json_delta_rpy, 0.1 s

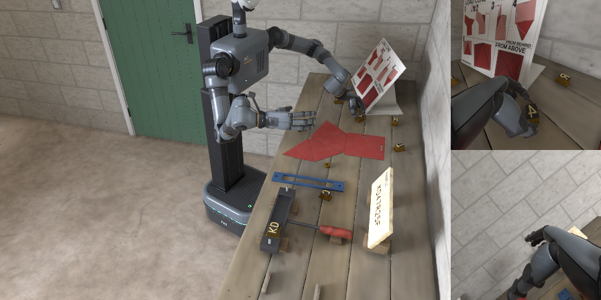R 560 -312 354, 29 94 -16, 95 -27 14, 96, tips 17 -13 122, 29 106 124, 6 107 125, -18 107 121. L 571 295 40, 52 -12 -84, -10 -99 8, 33, tips 17 -13 124, 27 -80 125, 6 -44 75, -13 -40 66. Base. Camera 1109 -1337 1056, -54 59 -60, 77 63 -8

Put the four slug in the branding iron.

{"left": {"position": {"x": 1.4, "y": -0.5, "z": -3.5}, "grip": 0.33, "thumb": {"thumb_x": 0.0, "thumb_y": -1.6, "thumb_z": 0.0}}}
